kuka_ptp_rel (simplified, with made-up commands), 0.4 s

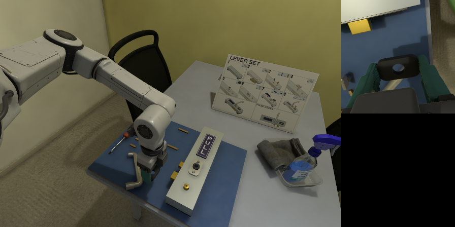R joints -5 84 115 120 -71 -72 2, 523 -257 849, 0 0 -100, -85 52 0, 58. Torso joints 441. Base. Camera 165 -265 1415, 76 -8 -65, -5 -100 6

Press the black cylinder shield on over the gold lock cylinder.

PTP_REL {A1 14.98, A2 -1.24, A3 -7.28, A4 -8.89, A5 -5.02, A6 -4.92, A7 -5.29}
GRIP(48.8)
SET_torso({t1 1.1})
